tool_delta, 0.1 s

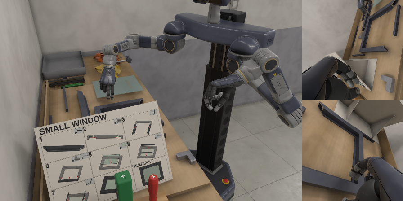R -220 647 1142, -9 100 0, 3 0 -100, 48, tips 15 15 124, 24 78 125, 6 78 125, -10 41 65, -22 39 59. L 227 489 763, -27 90 -34, 93 15 -34, 5, tips 15 -37 125, 24 -57 125, 6 -57 125, -10 -41 66, -21 -39 59. Base. Camera 749, 0 51 86, 100 1 0

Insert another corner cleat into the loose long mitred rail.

R463498498505490533501t500499500i500500500m500500500r500500499l500500500 L500500500500500500501t500501500i500500499m500500499r500500500l500500500 B500500500
